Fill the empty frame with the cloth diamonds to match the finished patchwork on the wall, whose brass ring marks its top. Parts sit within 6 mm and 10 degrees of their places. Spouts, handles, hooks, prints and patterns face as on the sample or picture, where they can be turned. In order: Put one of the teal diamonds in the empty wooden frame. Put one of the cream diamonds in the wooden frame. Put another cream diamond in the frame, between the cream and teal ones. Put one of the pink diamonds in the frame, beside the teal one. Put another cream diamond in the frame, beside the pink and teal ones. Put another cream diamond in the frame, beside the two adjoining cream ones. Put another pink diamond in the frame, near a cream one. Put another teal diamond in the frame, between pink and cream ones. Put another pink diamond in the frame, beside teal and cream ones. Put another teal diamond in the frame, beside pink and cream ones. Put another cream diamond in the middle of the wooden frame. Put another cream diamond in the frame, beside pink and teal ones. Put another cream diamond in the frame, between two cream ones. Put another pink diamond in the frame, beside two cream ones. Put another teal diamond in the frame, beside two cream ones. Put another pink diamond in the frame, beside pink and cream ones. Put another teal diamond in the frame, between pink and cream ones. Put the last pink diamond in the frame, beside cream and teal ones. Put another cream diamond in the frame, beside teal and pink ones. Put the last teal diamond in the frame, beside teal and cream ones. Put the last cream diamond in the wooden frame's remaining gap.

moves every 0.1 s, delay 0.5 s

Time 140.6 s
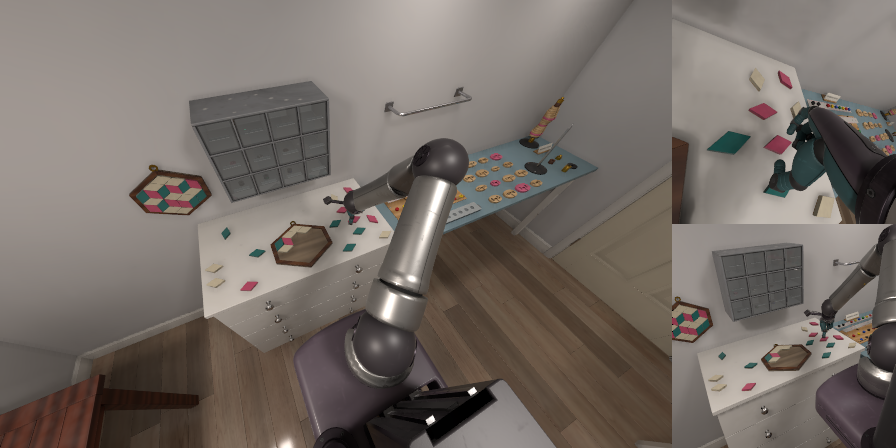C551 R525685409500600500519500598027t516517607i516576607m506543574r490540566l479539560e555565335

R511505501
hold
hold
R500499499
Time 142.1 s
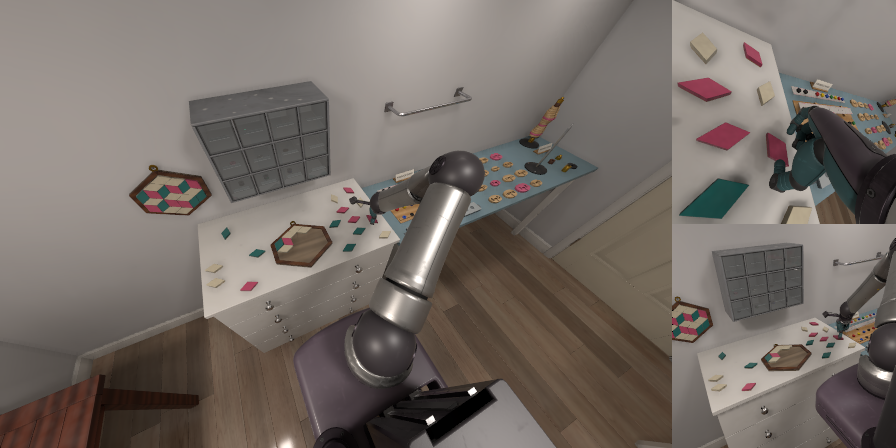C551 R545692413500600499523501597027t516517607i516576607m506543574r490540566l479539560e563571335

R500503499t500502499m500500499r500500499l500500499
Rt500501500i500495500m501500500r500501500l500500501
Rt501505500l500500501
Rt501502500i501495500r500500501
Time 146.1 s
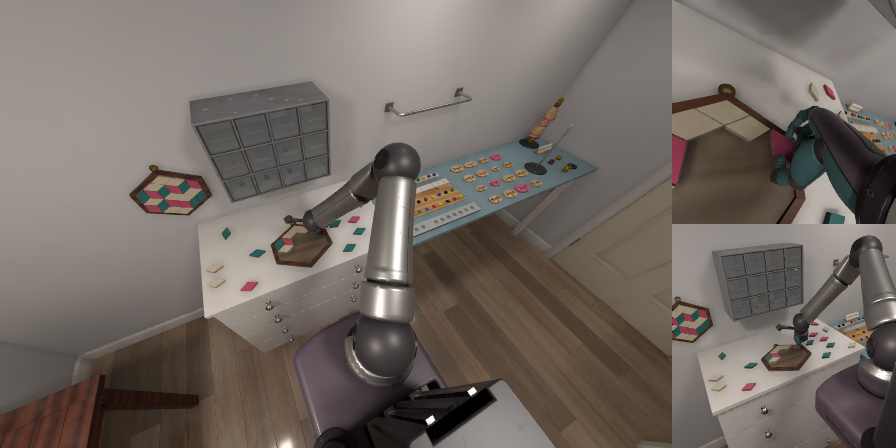C551 R484694394500600499511500599017t517524607i517568608m507544566r490542559l479541553e536573346

Rt500500499m500500506r500498504
R500498499t500498500i500502500m500500504r500499503l501499503
R501493499i500502500m500500503
R503486499r500500502
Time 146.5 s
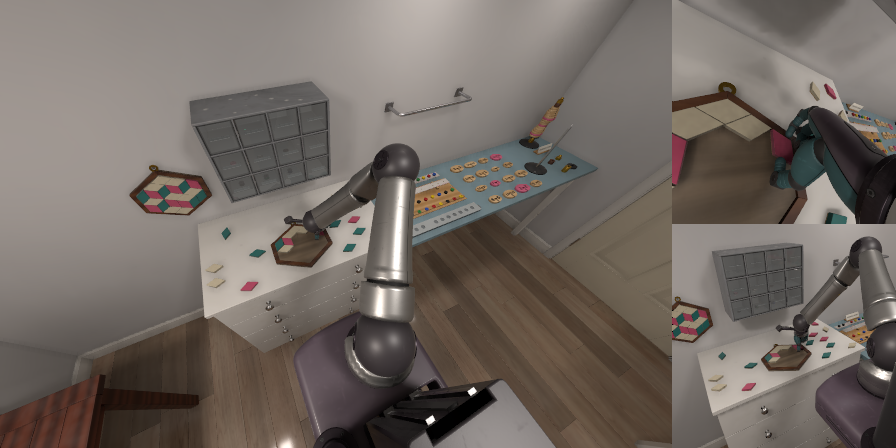C551 R484694394500600500511500599025t516519607i516574608m507544567r490541559l479541554e536573346

R512481500l500500502
R522480500500499501500r500500502e519482486
R535483501500498501500e527483483
R546486501500497500500r499501501e532484481
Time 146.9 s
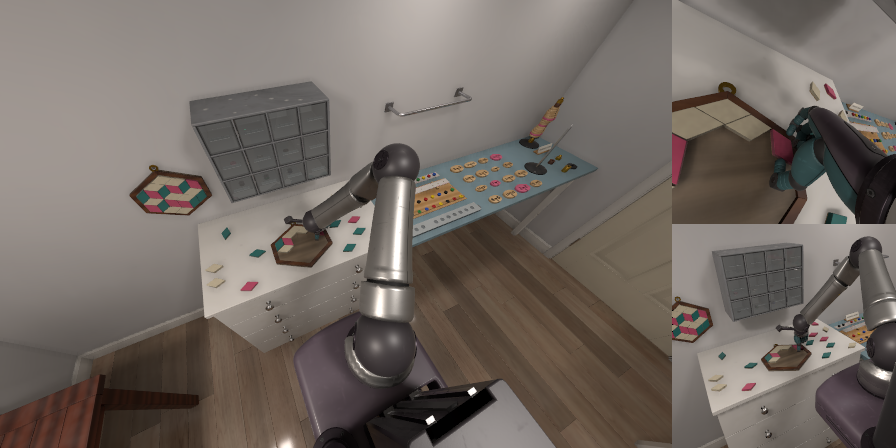C551 R484693394500600500511500599027t516518607i516576608m506544573r491539564l479539558e536573346

R554491502500497500500
R557497502500497500500
R559505502500497500500
R557511502500497500500e537506488
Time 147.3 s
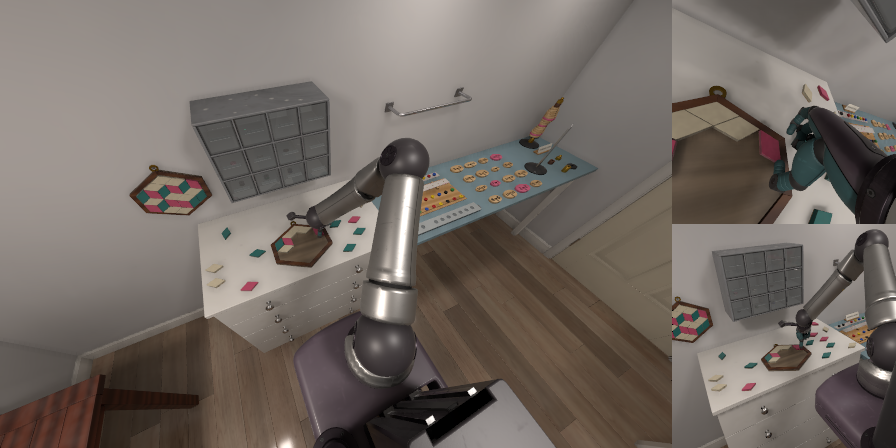C551 R490687394499600500510500600028t516517607i516576608m506544574r491539566l479539559e541567341

R553514501500497500500
R545514501
R534511500500498500500
R523508500
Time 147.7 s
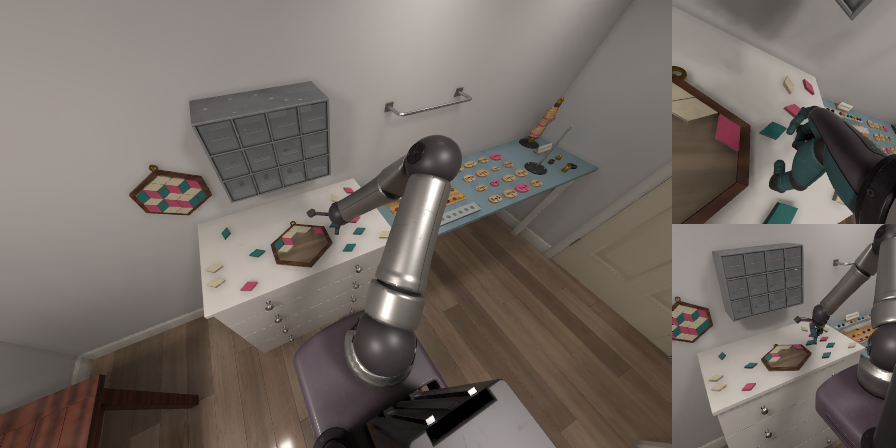C551 R509686395500600500506500600028t516517607i516576608m506544574r490540566l479539560e552563335

R512505499
hold
hold
hold
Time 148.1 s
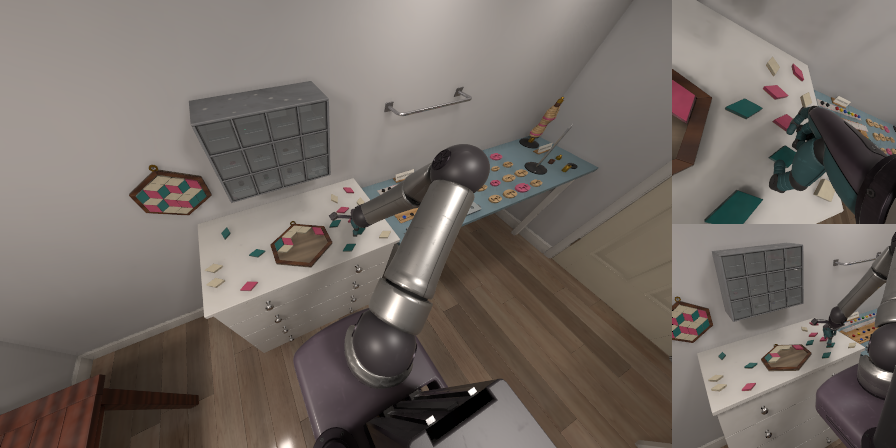C551 R526690396500600499503501600028t516517607i516576608m506544574r490540566l479539560e563566332

R500503499501502500500
R501508499501503500500t500502500i500498500
R501511499500503500500t500503499i500498499
R501510499t500505500i500495500
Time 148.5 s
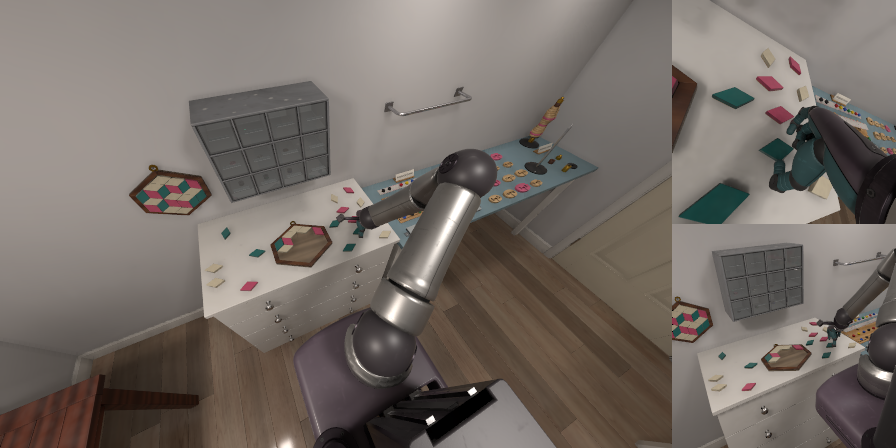C551 R529692396500600499503501600028t516517607i516576608m506544574r490540566l479539560e565567331

R500506499t501507500i500497500
R500503499t500502500i500498500m500500499r500500499l500501499
R500501499t500501500i500496500m500500501r501500500l500501500
Rt501506500i501495501
Rt501503500i501495500m500500501r500500501
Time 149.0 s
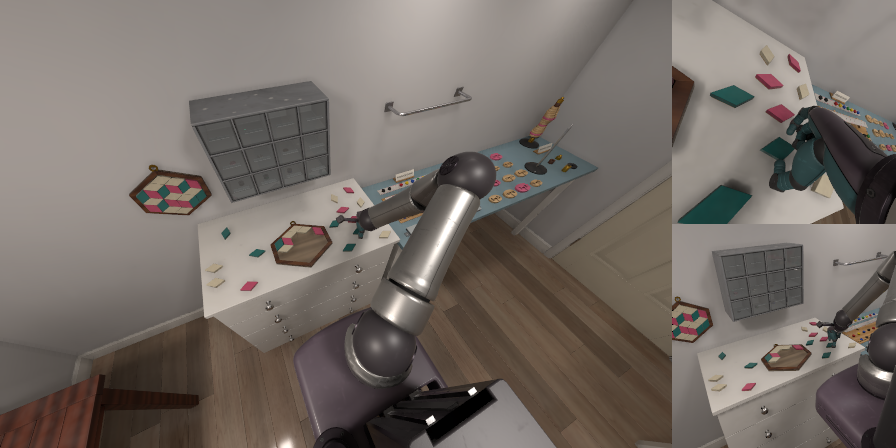C551 R529695396500600500505500600025t516519606i516574607m506544574r490540566l479539560e566570333

Rt501500500i500498500l500499500
Rt500500499i500497499m500500498r500500499l500500499
R500499499i500497498m500500497r500500497l501500497
R499493499500499500500t500504499i501496499m500500497
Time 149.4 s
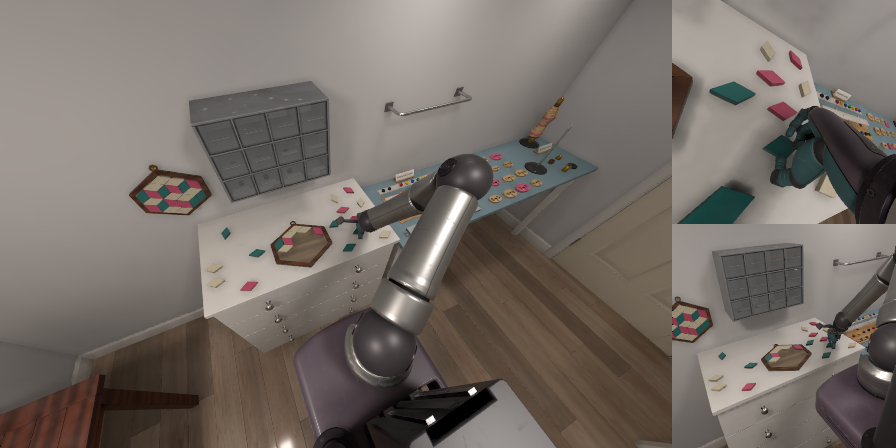C551 R529696396500600499506501600019t516523607i517570607m506543574r490540566l478539559e567571333

R497486499500497500500m500500497r500500497
R490481498500492500500m500500497r500500497l500500498e495484492
R482479497500487500500m500500497l500500498
R472481495500482500500m500500497r500501498l500500498
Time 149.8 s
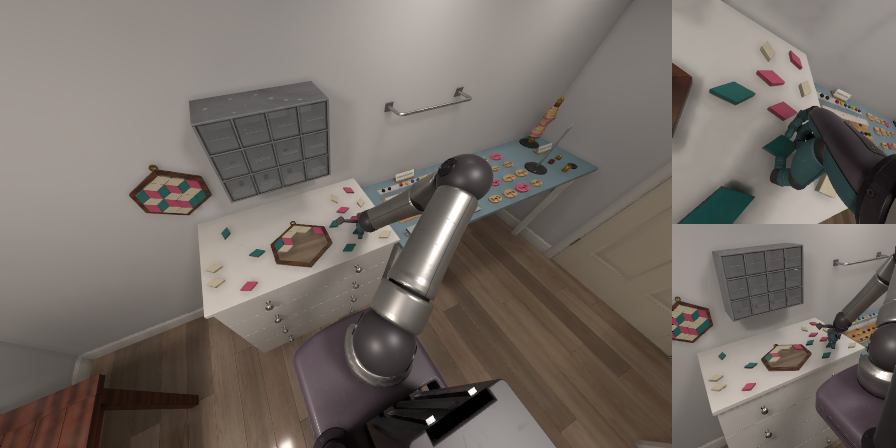C551 R529696396500600500506500600017t517523607i517568608m507544574r490540566l478539559e567571333

R464484495501479500500
R457487493500477500500m500500498r500501498l500501499
R453489493500477500500
R452492493500477500500
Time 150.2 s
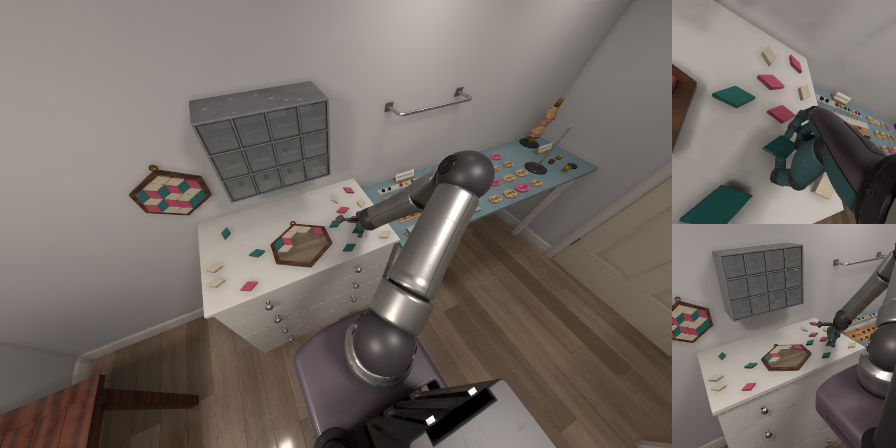C551 R527692396500600499500501600017t517524607i517568608m507544570r490540562l479540556e565567331

R452495493500478500500
R453497493500478501500
R452498493500478501500
R452499493500477501500
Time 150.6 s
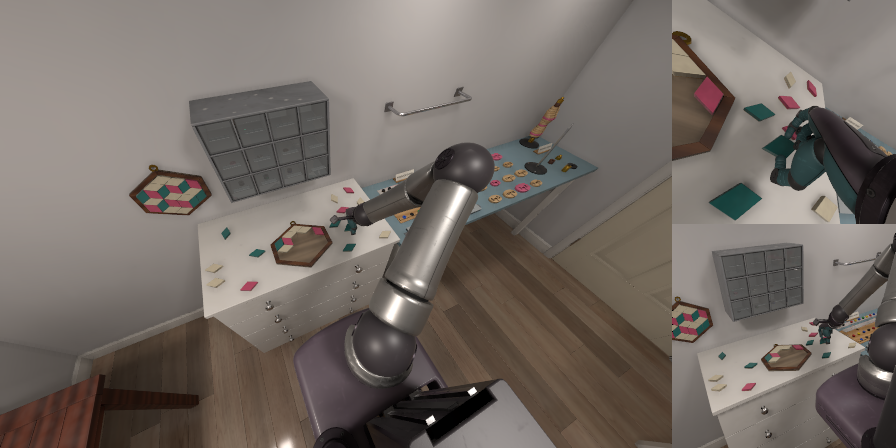C551 R514686394500600500475501597017t517524607i517568608m507544567r490541560l479540554e558562331

R452501493500477500500
R457505494500478500500
R464509494500480500500
R474509496500484500500
